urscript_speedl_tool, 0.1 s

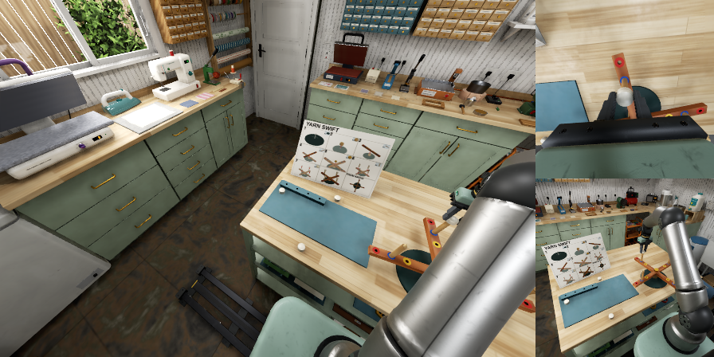R 649 552 324, 0 100 0, 85 0 -52, 30. Base. Camera 727, 0 73 68, 100 0 0

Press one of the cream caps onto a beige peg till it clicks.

speedl(in_tool([0.001, 0.000, 0.004, 0.00, 0.00, 0.00]), a=5)
rq_move(208)
set_base([0.000, 0.000, 0.00])
